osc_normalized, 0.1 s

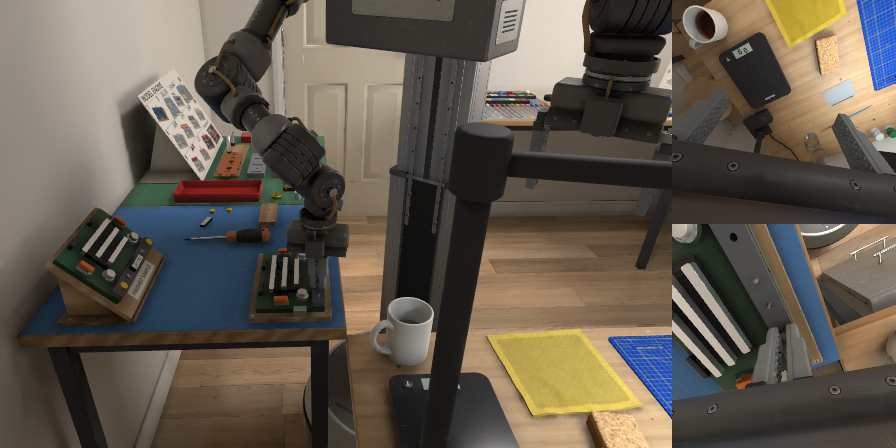R 375 -6 45, 0 -1 -100, -46 89 -1, 7. L 399 412 363, 0 0 -100, 0 100 0, 110. Camera 998 479 590, -72 -51 -47, -59 81 2

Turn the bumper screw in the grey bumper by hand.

[0.000, 0.000, 0.000, 0.008, -0.010, -0.062, 0.99, 0.000, 0.000, 0.000, 0.000, 0.000, 0.000, -1.00]
